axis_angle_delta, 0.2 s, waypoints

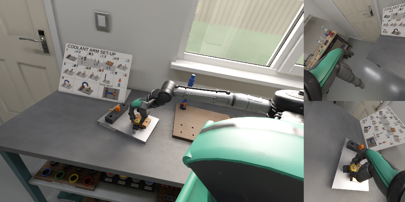R 422 -441 80, 1 -1 -100, 100 0 1, 17, tips 9 30 123, 24 61 125, 7 63 125, -9 40 58, -21 40 53. L 556 -38 488, 0 0 -100, -100 0 0, 96, tips 15 12 123, 21 -106 124, 4 -106 125, -13 -107 122, -28 -104 102. Base. Head -53 26. Camera 135 -73 488, 45 -72 -53, -79 -60 14

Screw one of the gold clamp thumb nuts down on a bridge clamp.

right position: -0.1 -0.1 0.1; rotation: 0.00 0.01 -1.00 2.5; gripper: 0.2; thumb: 1.5 3.4 -1.5; index: -0.3 -1.7 -0.7; middle: -0.2 -1.8 -0.8; ring: 0.0 0.1 -0.2; little: 0.0 0.0 0.0
left position: 0.0 0.0 0.0
base: 0.0 0.0 0.0
